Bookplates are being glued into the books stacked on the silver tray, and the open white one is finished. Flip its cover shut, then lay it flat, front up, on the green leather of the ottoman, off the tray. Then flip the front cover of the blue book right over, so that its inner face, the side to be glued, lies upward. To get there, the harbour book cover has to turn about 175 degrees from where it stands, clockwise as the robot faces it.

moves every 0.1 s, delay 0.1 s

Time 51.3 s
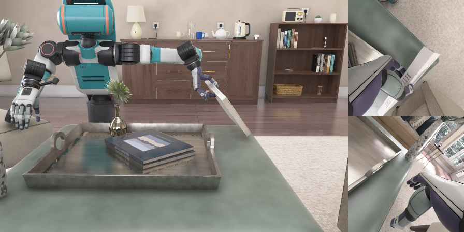C515 R362588541500600500500500400093t515490622i521603619m504605623r487605619l472602598e317600603 L545566600589542485542409494023t516468621i521429623m503432625r487436620l472404602e523537679

L497539509e493501515
L492541503499500498500e497504504
L493541501499500498500t498476488i500513497m501521490l501502501e500502500
L494538501500500498500m501522490r501504499e502501496
L494534500500500498500r501506498e503501495
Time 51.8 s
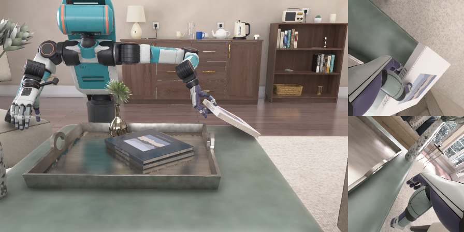C515 R362588540500600500500500400093t515490622i521603619m504605623r487605619l472602598e317600603 L545589606591539482538408493017t515464619i521430623m502433624r487435620l472406602e518537688

L494530500499500498500t502479490i500511498m503523489r501508498l500502501e503500494
L496521500499500498500i500510498e502500497
L498509500
L499502500499500501500t503480492r501511497l500502501
L499501501
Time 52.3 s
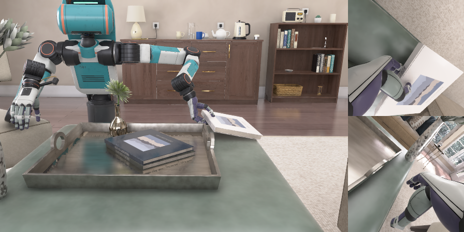C515 R362588540500600500500500400093t515490622i521603619m504605623r487605619l472602598e317599603 L544600606592534482534406493017t514463618i521431623m505433624r487433621l472409604e520538684

hold
L500502500500500503500t501490496i500505499m499512495r500506498
L500504500500500505500t500499500i500499500m500499500r500499500l500499500
L500505500500500507500t500501500l500498499
L500506500501500508500m501500500
L500506500501500507500t500501500i500501500m500500499r500500499l500498499
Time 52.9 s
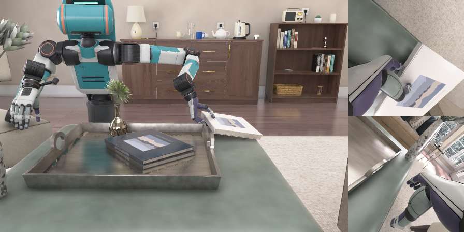C515 R362588540500600500500500400093t515490622i521603619m504605623r487605619l472602598e317599603 L544601606591539482538408493020t514464618i522429623m505431625r487431621l472410604e520537684

L500506500501500507500i500501500l500498499
L496505501501500507500t500504500i500498500m500495499r500495499l500496498e498502503
L489503503501500505500t501512502i500495500m500491499r500492499l501495498e497503505
L483502504501500503500t501516503i499494500m499492499r500492499l501493497e498500503
L481502503502500503500t501511503r500496500l501492496e499501503
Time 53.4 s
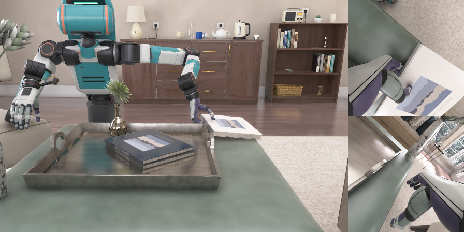C515 R362588541500600500500500400093t515490622i521603619m504605623r487605619l472602598e317600603 L541604606585550483549413492032t514471619i522422623m505426624r487426620l472410604e520538685

L481503503i499495500m499500500l500491496
L482503504501500502500l499490495
L483499504501499505500l499489494
L485490503500497511500i500495500l499489494
L489481502498494512500i500496500l499492495e493505511
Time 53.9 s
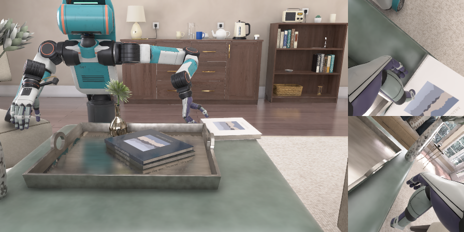C515 R362588541500600500500500400093t515490622i521603619m504605623r487605619l472602598e317600603 L532603608582556484555417491046t515482622i520419623m504423623r487422620l472402600e519538686

L494476500495490510500i500502500l500502502e493507512
L498476499493488509500i501504500l500506504e493507509
L499476498492487509500i501505500e494508508
L497479495492487509500i500504500l501505503e497508502
L495482491493488509500i500504500l501504502e500507498
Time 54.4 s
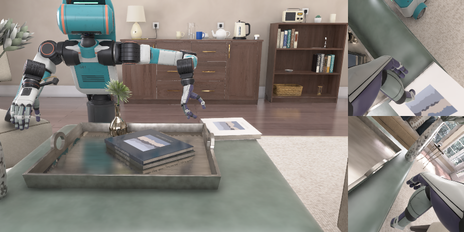C515 R361588541500600500500500400093t515490622i521603619m504605623r487605619l472602598e317600603 L528591609571570491571430511046t515482622i521419623m504423623r487422620l471401600e516542692

Re502497494 L493486487493488510500e504505492
L489491480494488510500l500503501e508505486
R499504499 L503504506503505495500l500502501e499496504
Ll500502501e495491512
Ll500502501
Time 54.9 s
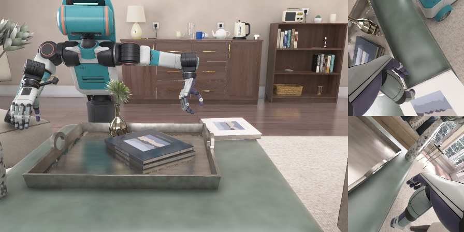C515 R362587540500600500500500400093t515490622i521603619m504605623r487605619l472602598e317600602 L526587605564577495575439525044t515482622i521423623m504423623r487422620l472406602e516544690

R499505500 L500501499500500500500l500503501
hold
Re493491495 Ll500502501
R499503502e479482492 Ll500502501
Re470475488 Ll500503501
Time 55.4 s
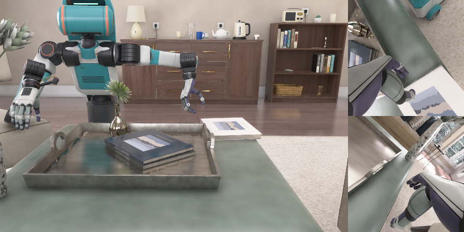C515 R362588540500600500500500400093t515490622i521603619m504605623r487605619l472602598e316599602 L527587607566575494574437522044t515482622i521423623m504423623r487422620l472410604e515544691

Re471473486
Re472471487 Ll500502501
R499501500e474470488 L500501500l500502501
Re481475490 Ll500502501
Ll500503501
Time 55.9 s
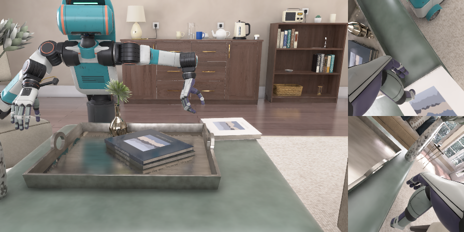C515 R361588540499600500500500400093t515490622i521603619m504605623r487605619l472602598e299586598 L527587607566575494574437522044t515482622i521423623m504423623r487422620l472413605e515543691

Ll500503501
hold
Ll500502501
Ll500502501
R500502500 L495501492498498503500l500503501
L488500480496494509500
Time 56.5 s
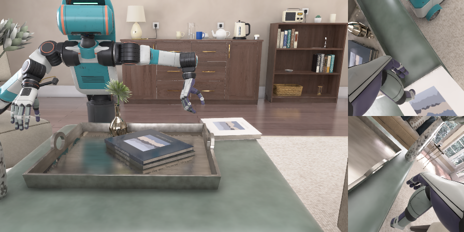C515 R361588540500600500500500400093t515490622i521603619m504605623r487605619l472602598e297583598 L527587607566575494574437522044t515482622i521423623m504423623r487422620l472418606e515543691

L484500473495491512500l501502500
L484500472494490513500e511505478
L483500472494491513500e508505480
L483500472493491513500l500501500e508502481
L483500472494491513500l499500500e507502483
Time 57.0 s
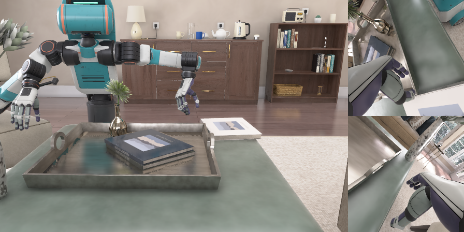C515 R361588540500600500500500400093t515490622i521603619m504605623r487605619l472602598e297583598 L518586593549587495581456540044t515482622i521423623m504423623r487422620l473421607e521544681

L484499472494490513500e507500483
L484500472494490513500l500499500e506501484
L484500472493491513500
L483500473493491513500
L483500473494491513500
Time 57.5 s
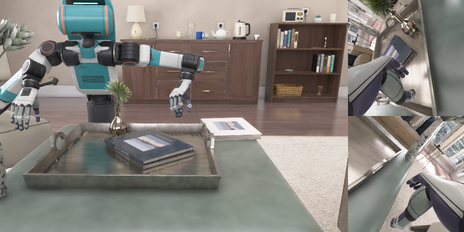C515 R361588540500600500500500400093t515490622i521603619m504605623r487605619l472602598e297583598 L508586577527596492579482559044t515482622i521423623m504423623r487422620l472420607e524545672

L484501472494491513500l500501500
L484502473493491513500e503500486
L485504475493490512500e502502490
L486507478494490512500e502501492
Re501496495 L487513482494491513500e500503496
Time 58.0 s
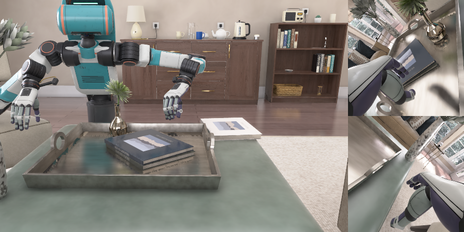C515 R361588540500600500500500400093t515490622i521603619m504605623r487605619l472602598e297583598 L499586563507599485570506572044t515482622i521423623m504423623r487422620l472421607e527544665

L489519485493491513500e500501500
L491523490493491513500e500497500
L493530494494491512500e501493501
L496523497495493509500e501493501
L498511499e500498501
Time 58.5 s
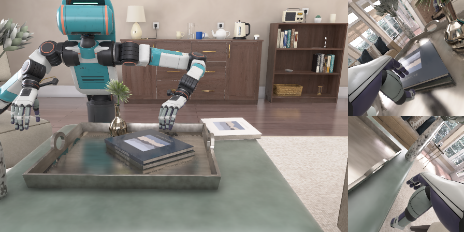C515 R361588540500600500500500400093t515490622i521603619m504605623r487605619l472602598e297583598 L491597554486595472549531581044t515482622i521423623m504423623r487422620l472421607e527543663

hold
hold
hold
hold
hold
L501501501
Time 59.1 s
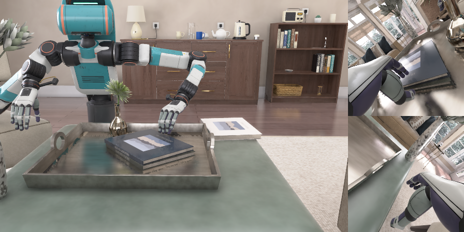C515 R361588540500600500500500400093t515490622i521603619m504605623r487605619l472602598e297583598 L491599553483594470546534582044t515482622i521423623m504423623r487422620l472421607e527542663

hold
hold
L500502499
L495503495
L489504491500499500500e505486486
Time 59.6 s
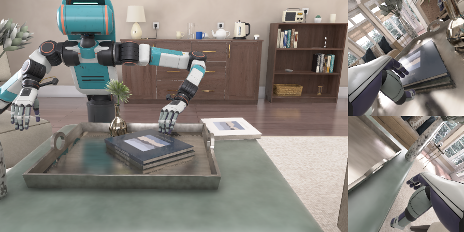C515 R361588540500600500500500400093t515490622i521603619m504605623r487605619l472602598e297583598 L491599553483594470546535582044t515482622i521423623m504423623r487422620l472421607e527543663

L489504491e504486484
L491503492
L494503494
L495505497
L497504498
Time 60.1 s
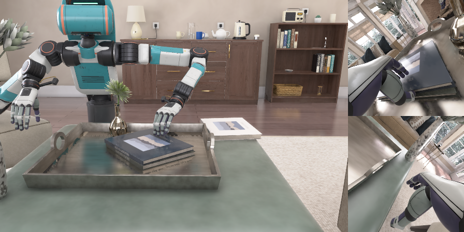C515 R361588540500600500500500400093t515490622i521603619m504605623r487605619l472602598e297583598 L486601549484594470545534582046t514484622i521423623m504423623r487422620l472421607e529537655

L498504498t502497500
L498499498t502495500
L498492499499500501500t503495500
L496479498495500503500t503494500
L495467497491500505500t502494500
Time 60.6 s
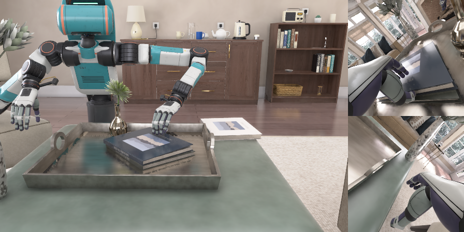C515 R361588540500600500500500400093t515490622i521603619m504605623r487605619l472602598e297583598 L485597548483593469545536582046t515484622i521423623m504423623r487422620l472421607e529537654

L492459494491500505500
L487455491492501505500t501496499
L481456487496502503500e501498492
L477457482501504499500t500499499e504494478
L473459478506506496500
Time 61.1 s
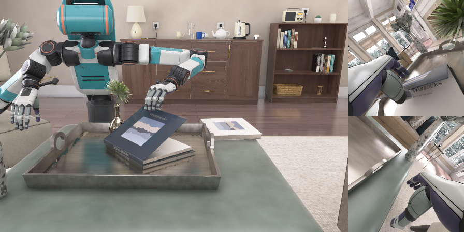C515 R361588540500600500500500400093t515490622i521603619m504605623r487605619l472602598e297583598 L477573542476588459544548576041t516479622i521423623m504423623r487422620l472421607e529538657

L470462476509508494500t500501500
L466467473511509492500
L463472470512508491500t499501501
L460478468512508490500
L459484467511508490500t499501500e473465431
